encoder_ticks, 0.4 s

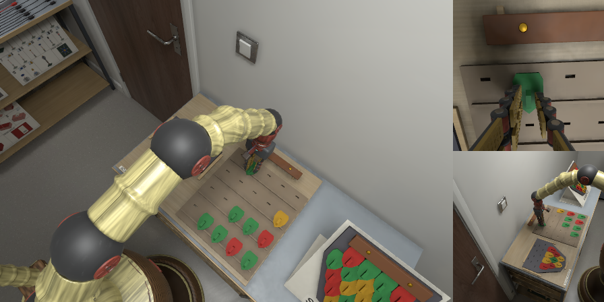R joints 2 44 23 68 -1 52 -2, 702 -27 55, -13 -1 -99, 1 -100 0, 20. Torso joints 254. Base. Camera 284 -223 1042, 36 29 -89, 65 -76 2
2072,2548,2309,2819,2040,2643,2020,20,254,0,0,2048

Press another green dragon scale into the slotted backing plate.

2072,2554,2312,2817,2040,2635,2018,0,254,0,0,2048
